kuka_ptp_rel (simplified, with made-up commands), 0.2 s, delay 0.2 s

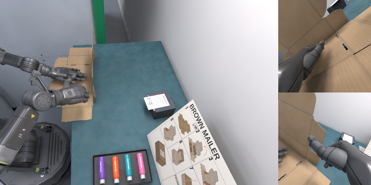R joints 41 48 -54 120 38 -53 58, 449 -90 998, 8 42 -90, 96 22 19, 0, tips 90 66 80, 21 66 125, 4 47 121, -12 59 122, -26 60 109. L joints -9 18 -33 119 -24 -59 43, 376 115 840, 30 0 -96, -96 2 -30, 27, tips 55 -104 74, 26 -140 102, 4 -153 103, -17 -141 102, -40 -123 85. Torso joints 386. Base. Camera 550 -612 1671, 20 58 -79, 97 -21 9

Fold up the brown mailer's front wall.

R: PTP_REL {A1 -3.29, A2 2.25, A3 -0.61, A4 3.11, A5 -4.18, A6 2.80, A7 -0.65}
R: GRIP(0.2)
L: PTP_REL {A1 8.55, A2 3.25, A3 3.61, A4 2.38, A5 16.57, A6 -13.26, A7 -6.71}
L: GRIP(26.9)
L: SET_index({index_x -0.2, index_y 2.0, index_z 1.9})
